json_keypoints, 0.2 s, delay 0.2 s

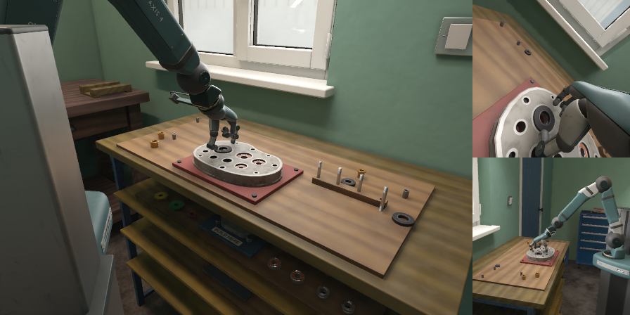R 353 -379 63, 0 0 -100, 59 -81 0, 38, tips 15 12 110, 15 85 114, 6 45 64. Base. Camera -421 -224 385, 88 -22 -41, -24 -97 1
{"arm": {"points": [352.8, -379.1, 182.8, 335.8, -355.8, 62.8, 370.0, -403.0, 62.9], "thumb": [14.8, 11.8, 110.0], "index": [15.2, 85.3, 114.4], "middle": [6.1, 44.8, 64.4]}, "base": [0.0, 0.0, 0.000]}

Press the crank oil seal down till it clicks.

{"arm": {"points": [352.0, -380.5, 185.5, 335.8, -357.9, 65.4, 368.4, -403.6, 65.6], "thumb": [14.6, 12.4, 110.5], "index": [15.2, 81.6, 112.2], "middle": [6.1, 43.7, 73.0]}}
